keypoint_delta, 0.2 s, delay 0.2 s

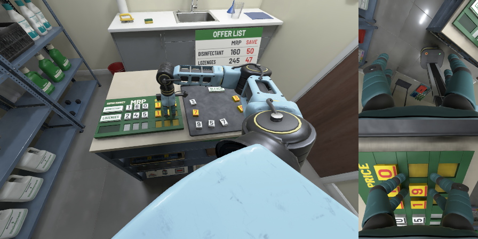R -50 490 402, 0 100 0, 12 0 -99, 46, tips 19 -31 131, 19 31 131, -19 31 131, -19 -31 131. L -478 251 73, 0 100 0, 77 0 64, 112, tips 19 66 131, 19 -66 131, -19 -66 131, -19 66 131. Base. Head -40 54. Camera 528, 0 81 58, 100 0 0

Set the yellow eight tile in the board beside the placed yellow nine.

R500479500500499504501499495t500499500i500500500m500500500r500500500 L500500500 B500500500
